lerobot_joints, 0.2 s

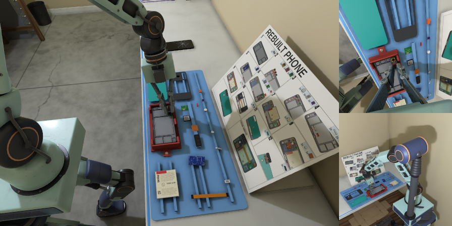R joints -68 24 -36 117 -1 44 126, 397 195 49, 13 -22 -97, 99 0 13, 10. Torso joints 306. Camera 369 -263 578, 4 63 -78, 99 -11 -3
{"j1.pos": -68.5, "j2.pos": 23.7, "j3.pos": -36.3, "j4.pos": 117.3, "j5.pos": -1.3, "j6.pos": 44.1, "j7.pos": 126.1, "grip.pos": 7, "t1.pos": 305.7}

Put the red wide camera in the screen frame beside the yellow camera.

{"j1.pos": -68.2, "j2.pos": 23.6, "j3.pos": -36.1, "j4.pos": 117.4, "j5.pos": -1.0, "j6.pos": 43.9, "j7.pos": 125.8, "grip.pos": 6, "t1.pos": 305.7}
